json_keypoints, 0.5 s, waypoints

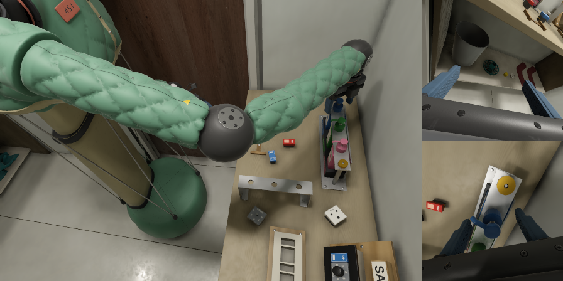R 912 -23 956, 0 0 -100, 89 45 0, 77. L 397 130 756, 79 -43 -44, -31 -89 33, 110. Base. Camera 640 -683 1693, -19 57 -80, 98 8 -17
{"right": {"points": [912.1, -22.7, 1075.6, 868.8, -44.7, 955.7, 954.8, -0.9, 955.5]}, "left": {"points": [302.8, 181.8, 808.9, 377.1, 71.8, 777.0, 417.2, 188.0, 734.6]}, "base": [0.0, 0.0, 0.000]}

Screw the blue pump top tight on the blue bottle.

{"right": {"points": [912.2, -23.2, 1073.9, 891.3, -42.8, 954.0, 932.1, -3.7, 953.8]}, "base": [0.0, 0.2, 0.000]}
